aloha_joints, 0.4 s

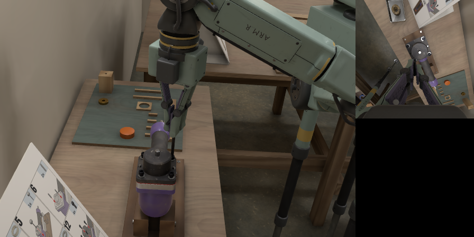R joints -70 112 64 93 64 113 103, 658 149 256, 0 0 -100, 70 -71 0, 4. Torso joints 580. Camera 898 758 666, -32 -79 -52, -94 34 6
[-1.229, 1.961, 1.122, 1.615, 1.125, 1.964, 1.796, 0.03, 0.580]

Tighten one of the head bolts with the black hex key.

[-1.203, 1.928, 1.096, 1.620, 1.154, 1.993, 2.676, 0.00, 0.581]
